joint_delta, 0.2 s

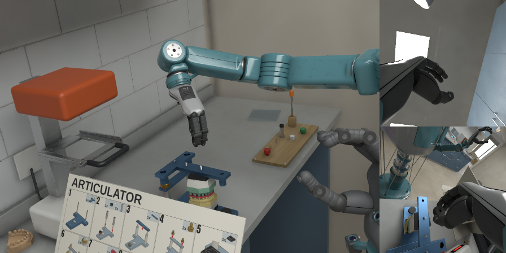R joints 81 47 -52 57 105 -110 -86, 499 -357 1135, 0 0 -100, -21 98 0, 21, tips 15 29 124, 24 65 125, 6 64 125. L joints 0 8 -1 138 6 25 -5, 384 216 1344, 85 -7 52, 53 9 -84, 36, tips 15 -21 124, 24 -72 126, 6 -72 125. Torso joints 386. Base. Camera 548 677 1600, -3 -92 -38, -99 8 -11

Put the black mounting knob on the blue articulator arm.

R518475439446510479388485t502517495i499490497m500493498 L499500500500500500500501t500500500m500499499 B500500500
